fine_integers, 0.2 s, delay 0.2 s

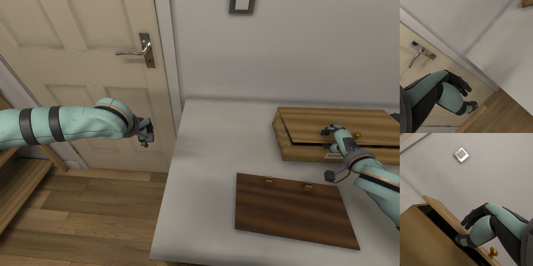R 583 -351 113, 67 3 -74, 74 2 67, 22, tips 12 22 105, 17 56 105, 3 57 105. L 527 211 123, 0 0 -100, -100 2 0, 22, tips 13 -22 104, 18 -57 105, 3 -56 105. Base. Head 5 38. Camera 158 7 565, 68 7 -73, 9 -100 -1
58325,-35053,11327,17740,18262,7079,2207,1202,2173,10467,1728,5612,10517,347,5668,10517,52705,21066,12312,22006,-22395,-46,2194,1255,-2213,10433,1800,-5708,10502,344,-5627,10495,0,0,0,876,6641

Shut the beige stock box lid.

57917,-35040,11080,17750,18266,7071,2090,1302,2273,10367,1726,5644,10531,324,5698,10572,52708,21080,12309,21999,-22389,-32,2200,1250,-2226,10433,1803,-5701,10504,342,-5620,10498,-3,-6,0,878,6638
